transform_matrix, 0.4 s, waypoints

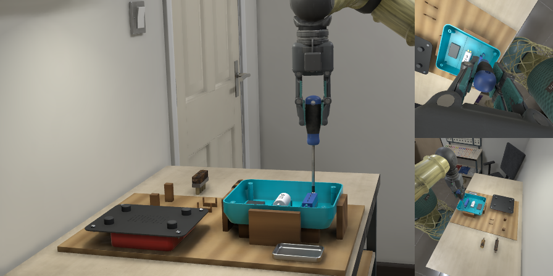R 534 -7 1095, 0 1 -100, -99 -10 0, 31. Base. Camera 394 1362 1339, 25 -95 -20, -97 -25 -4
matrix: 0.104 -0.995 0.000 0.534 -0.994 -0.104 0.008 -0.007 -0.008 -0.001 -1.000 1.095; gripper: 0.031
base: 0.000 0.000 0.000

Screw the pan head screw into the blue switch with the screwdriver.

matrix: -0.710 -0.704 0.003 0.533 -0.704 0.710 0.007 -0.003 -0.007 0.003 -1.000 1.091; gripper: 0.000
base: 0.001 0.000 0.000
